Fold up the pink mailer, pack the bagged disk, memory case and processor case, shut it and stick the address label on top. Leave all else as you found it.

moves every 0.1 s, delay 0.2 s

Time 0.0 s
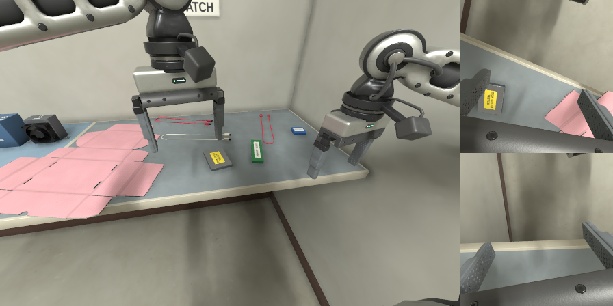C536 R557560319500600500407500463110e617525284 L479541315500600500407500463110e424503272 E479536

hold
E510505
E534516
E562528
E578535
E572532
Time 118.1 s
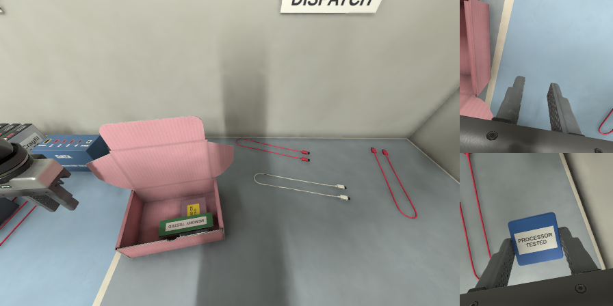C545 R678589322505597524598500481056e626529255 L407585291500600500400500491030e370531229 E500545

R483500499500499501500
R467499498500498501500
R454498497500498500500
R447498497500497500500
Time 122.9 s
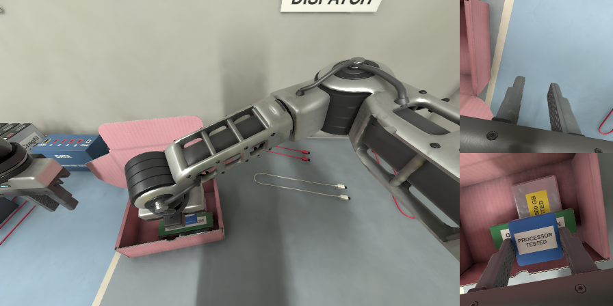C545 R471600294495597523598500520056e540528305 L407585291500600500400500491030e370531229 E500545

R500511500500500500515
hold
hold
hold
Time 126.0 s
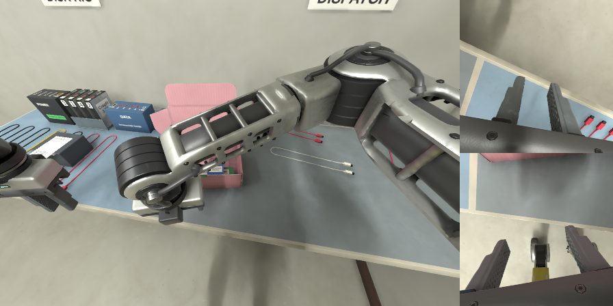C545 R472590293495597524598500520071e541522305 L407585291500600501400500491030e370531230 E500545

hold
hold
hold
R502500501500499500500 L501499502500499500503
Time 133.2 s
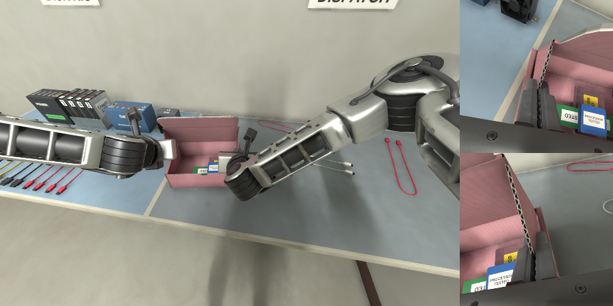C545 R505593346498547588600503501003e564525306 L451585340495565576600497508002e391519281 E500545

hold
hold
L501495497
L501485487499500500500
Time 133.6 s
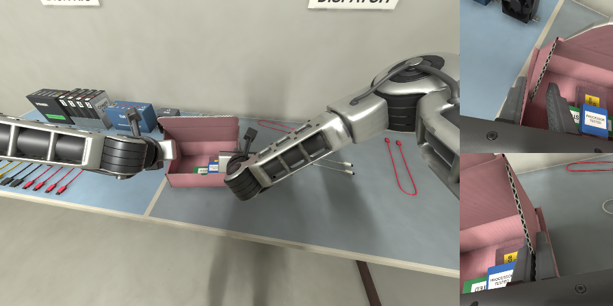C545 R505593346498547588600503500003e564525306 L451586340495565576600497509026e391519281 E500545

L501475478497504505506
L497468476493514515500
L494466478489524523507e491465475
L492467482487530527500e491465472
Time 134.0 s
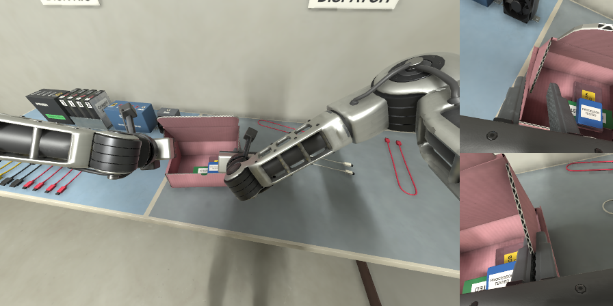C545 R505593346498547588600503500003e564525306 L451580335495567574600500507032e389516278 E500545

L494469490486533527507e496470477
L498470503485534526500
L503471514485535525507
L507471522485537523500
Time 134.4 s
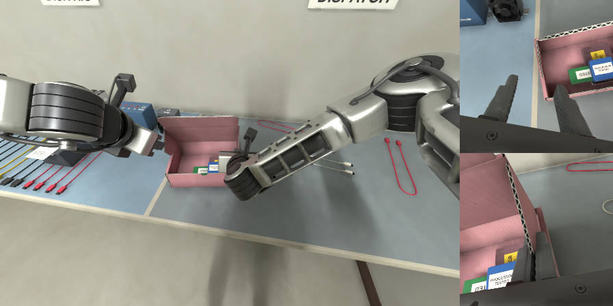C545 R505593346498547588600503500003e564525306 L449566327497577563588532465046e386503268 E500545

L509472526485539521508
L511473527485539519500
L516480527486535515507
L523494527488523509500
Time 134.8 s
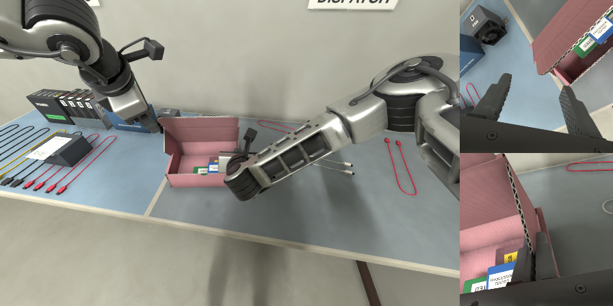C545 R505593346498547588600503500003e564525306 L451554336498589546543542420061e393494270 E500545

L525509522491511504500
L520520507494504501500e521504518
L512525494496501500500e508505508
L507527487e500505503
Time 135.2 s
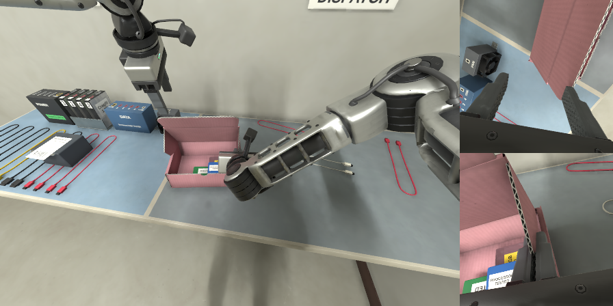C545 R505593346498547588600503500003e564525306 L459550347498596529506529405068e406493282 E500545

L505529488e497507502
L503531491e496509503
L501532496502499499500e497509504
L499528503506499499500
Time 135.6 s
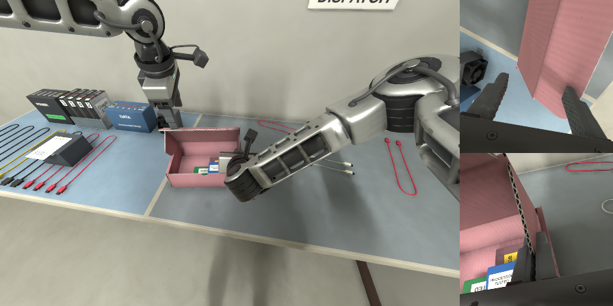C545 R505594346499547588600503500003e564526306 L463560343498597526505526403068e409494285 E500545

L499522506509500500492
L499516505510500500500
L500512503509500500488
L500508500507499500500
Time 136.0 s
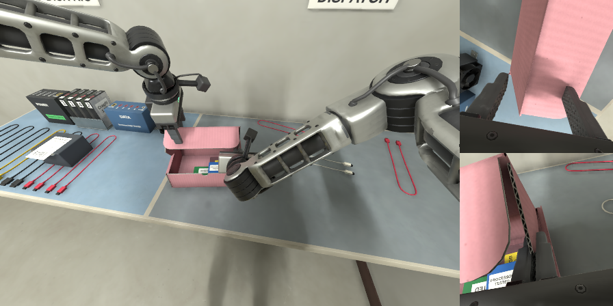C545 R505593346499547588600503500003e564526306 L463571343498595531505531405064e408497286 E500545

L500504499
hold
hold
R499499499500499500516
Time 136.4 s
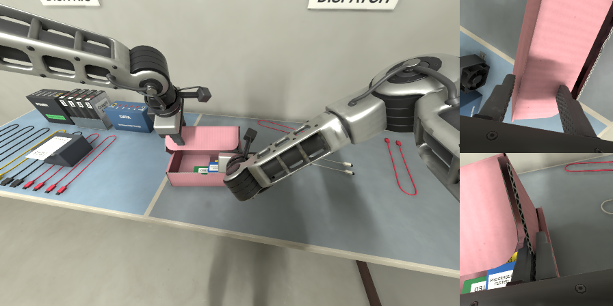C545 R505593346499547588600503499003e564526306 L463574343497592540505540409052e407498286 E500545

hold
hold
hold
hold
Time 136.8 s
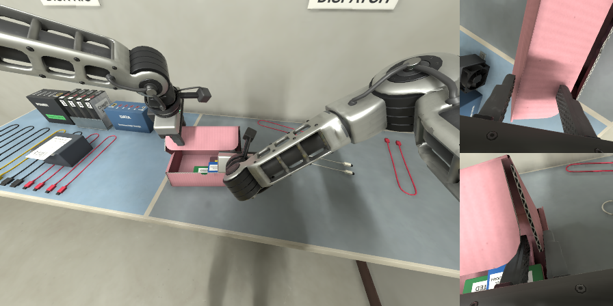C545 R505593346499547588600503500019e564525306 L463574343497592540505540409052e407498286 E500545

R501498495
R501494487
R500492479
R500495474e495499500
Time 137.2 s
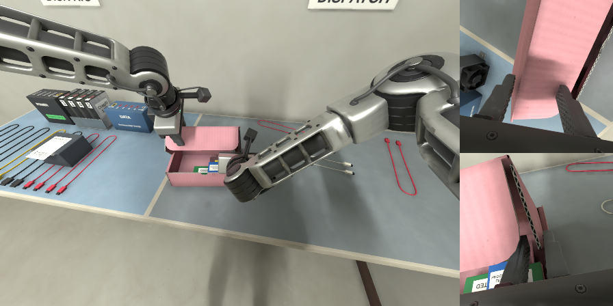C545 R505592344498547588600503500019e564525306 L464574343497592540505540409052e407498286 E500545

R513497483493497503500e520489495
R535495499482493506517e564471482
R542502512477491510500 L500501501501500500500
R532518517478491512538e567499471
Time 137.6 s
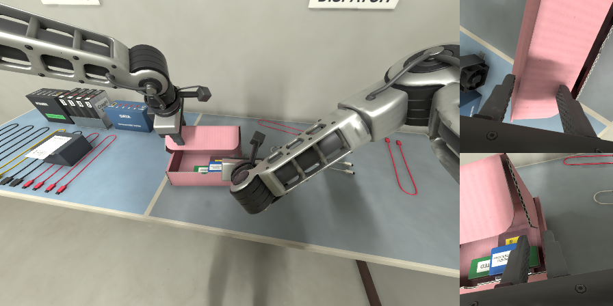C545 R509590336494553584600505503019e567523305 L464574343498592540505540409052e408498286 E500545

R519527517481493510500e544516479
R511526515484495507525e524518488
R504520510489497504500e509512496 L499505499502501500500
R500515504 L500512497505503500500
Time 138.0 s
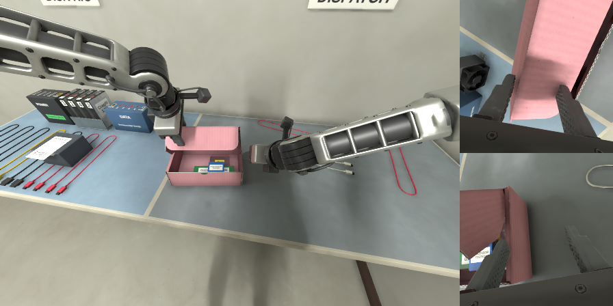C545 R521597343477574563597522510084e594520295 L464574343498592540505540409053e407498286 E500545

R499509500 L500518495508503501500e493513502
L500521493511501501500e492518504
R500503500 L499522493512500500500e494520505
L499522494512500500500e492523505
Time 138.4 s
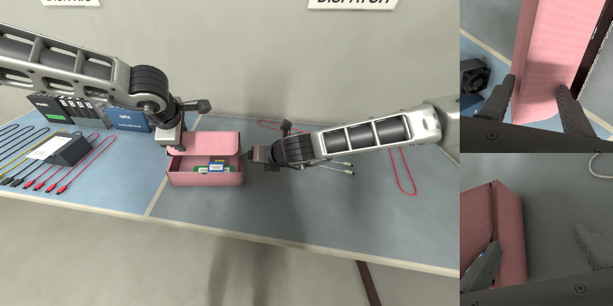C545 R521602345474577558596525510090e596525295 L464580341498587549502550413052e405502287 E500545

R500502500 L499521495511500499500e494525505
L500519497509499499500e498522506
L500518497506499500500
L500518497503500500500
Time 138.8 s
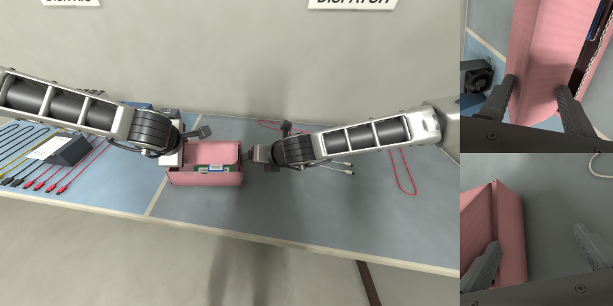C545 R521602345474577558596525510090e596525295 L464587338499579561502561421053e403509289 E500545

L499516495494500500500
L498511492482500500500
L498509492472499500500
L499510492466499499500
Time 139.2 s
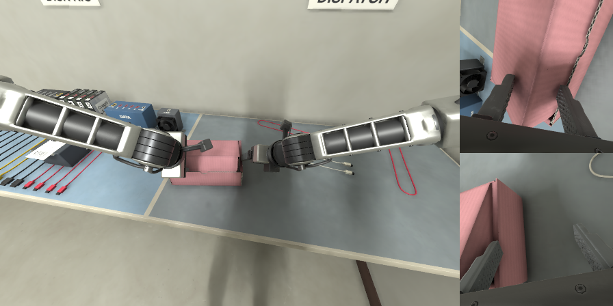C545 R521602345474577558596525510090e596525294 L464594335498584555502555416053e404513290 E500545

L500510493467500499500
L501511495470500499500
L501511496478500499500
L501509498487500499500
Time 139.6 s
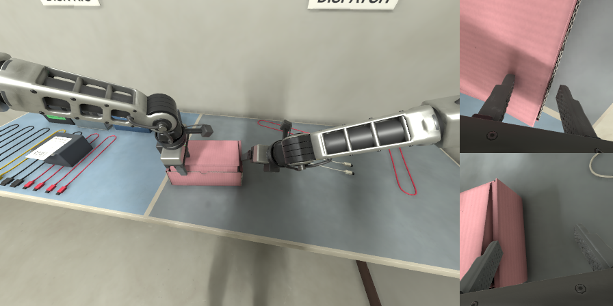C545 R521602345474577558596525510090e596525294 L464597333499598517502517402053e406512292 E500545

L500507499494500500500
L500506499
hold
L500503499
